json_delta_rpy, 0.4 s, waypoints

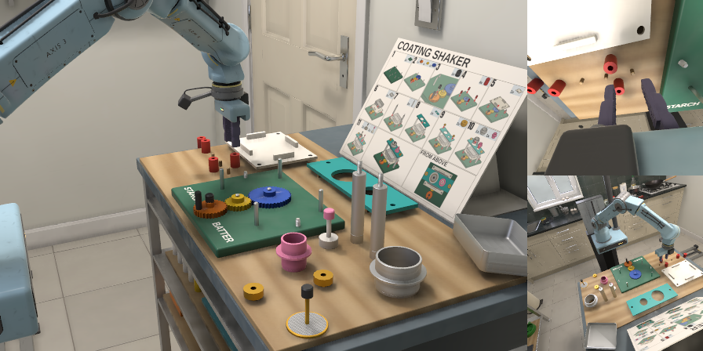R 628 295 947, 0 0 -100, 0 -100 0, 34. Camera 201 -891 1367, 36 85 -38, 92 -40 -2

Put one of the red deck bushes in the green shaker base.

{"arm": {"position": {"x": 10.9, "y": 20.8, "z": -17.9}, "rotation": {"roll": -0.3, "pitch": -0.6, "yaw": 0.0}}}
